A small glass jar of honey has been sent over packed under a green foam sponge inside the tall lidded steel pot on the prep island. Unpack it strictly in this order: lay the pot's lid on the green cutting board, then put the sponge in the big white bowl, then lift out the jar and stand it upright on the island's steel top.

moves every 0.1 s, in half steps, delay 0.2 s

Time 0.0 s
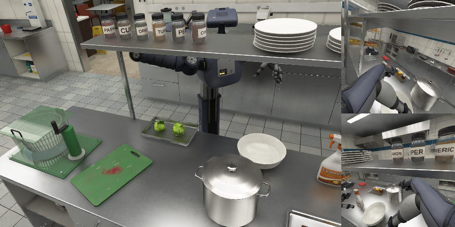C532 R525605577559566453464470412096t515488623i521606624m504606625r487607622l472604602e435620615 L602638534444552436434519573096t515512623i521394624m504394625r487393622l472396602e688640600

hold
R500504500 L500506500
R500518500e500518500 L500518500e500518500
R500536500e500536500 L500534500e500534500
R500548500e499546497 L500548500e500546500
R500550500e498546495 L501550498e502548501
R500542500e501542498 L500544500e500542500
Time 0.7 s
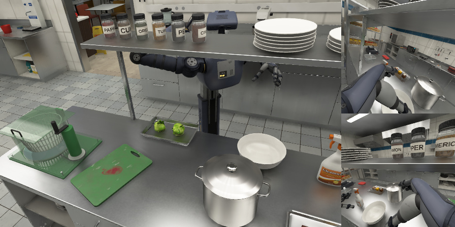C532 R525611577559566453464470412096t515488623i521606624m504606625r487607622l472604602e435624614 L602643535444552436434519573096t515512623i521394624m504394625r487393622l472396602e688644600

R500540500e499542502 L499540502e500542500
R500540500e499540502 L499540502e500542500
R500532500e501534503 L500532500e500534500
R500516500e502522505 L500516500e500520500
hold
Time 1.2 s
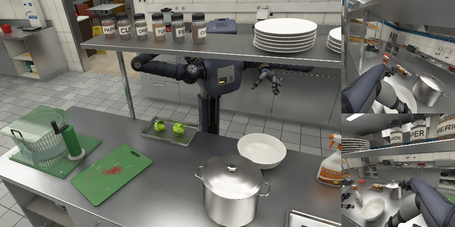C532 R525623577559566453464470412096t515488623i521606624m504606625r487607622l472604602e435636614 L602655535444552436434519573096t515512623i521394624m504394625r487393622l472396602e688656600

hold
hold
hold
hold
hold
Ri501500500m501500500r500484501l500495502
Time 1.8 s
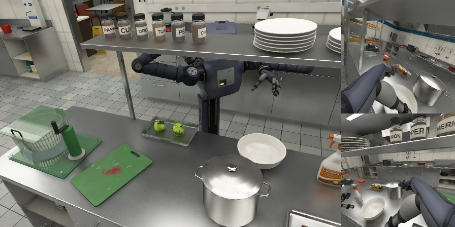C532 R525624577559566453464470412096t515488623i521606624m504606625r487607622l472604602e435638615 L602656534444552436434519573096t515512623i521394624m504394625r487393622l472396602e688659600

Ri502500500r500456492l502471507
Ri502500500m502500500r502439465l506443491
Rr503455448l507443463
Rl504470455
Rl500494469
Rl500502489
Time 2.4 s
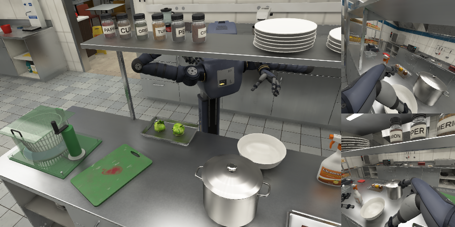C532 R525624577559566453464470412096t515488623i523605624m506606625r490540578l479539580e435638615 L602656534444552436434519573096t515512623i521394624m504394625r487393622l472396602e688659600

Rt500502501i500496501m500498500r500501496l501501496
R492498497495494502500t500511501i500486501m500489500
R483496494490488503500t500511501i500486501m500488500
R472496490487482506500t500511500i501495500m500488500
R465494485481478510500t500505500i501498500m500495500
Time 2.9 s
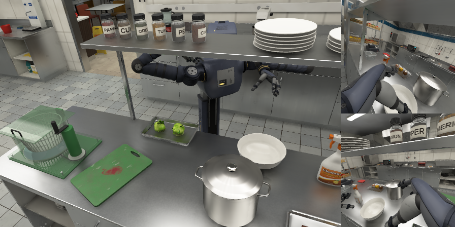C532 R525624577559566453466468412093t515492624i523599626m506602625r490540567l479539560e435640613 L603656535444552436434519573096t515512623i521394624m504394625r487393622l472396602e688659600

R461496479477476511500t500503500m500499500
R459498477476474513500t500509501i500494500m500496500r500500498l500500498
R462502469477476515500t500503500i500501500m500499500r500500499l500499500
R463506461477480515500t500499500i500501500m500499500e553568389
R466512447479484518500r500500501l500500501e551572417
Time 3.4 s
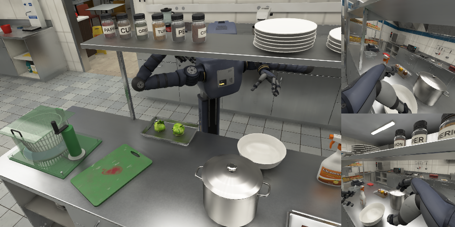C532 R515622572564563455488451414071t515504625i524589626m506591625r490540566l479539559e436658583 L602656535444552436434519573096t515512623i521394624m504394625r487393622l472396602e688659600

R471516432482490519500e543574445
R481518419488500517500e532566471
R489520407492510516500e526556482
R501520398495518515500e518544492
R508520396500522513500
